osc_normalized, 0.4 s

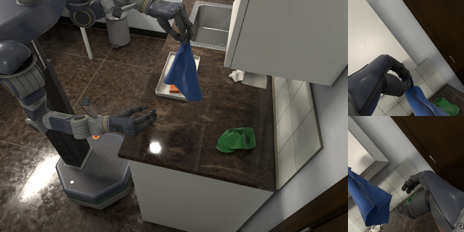R 473 -151 1111, 62 78 -3, 76 -59 27, 33, tips 15 23 124, 24 71 125, 6 71 126, -10 40 66, -21 39 59. L 557 -26 1330, 62 -20 -76, -72 23 -66, 0, tips 16 -44 122, 23 -54 125, 7 -55 125, -10 -43 56, -22 -42 51. Base. Camera 658 -655 1761, -11 61 -79, 97 23 3

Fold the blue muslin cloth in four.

[-0.001, 0.049, 0.007, 0.066, -0.103, -0.142, 0.32, 0.001, -0.007, 0.000, 0.000, 0.000, 0.000, 0.000, 0.000, 0.000, 0.000, 0.000, 0.000, 0.000, 0.000, 0.000, -0.002, -0.017, 0.029, 0.002, 0.038, 0.087, 1.00, 0.000, 0.000, 0.000, 0.000, 0.000, 0.000, 0.000, 0.000, 0.000, 0.000, 0.000, 0.000, 0.000, 0.000, 0.000, 0.000, 0.000, 0.000]
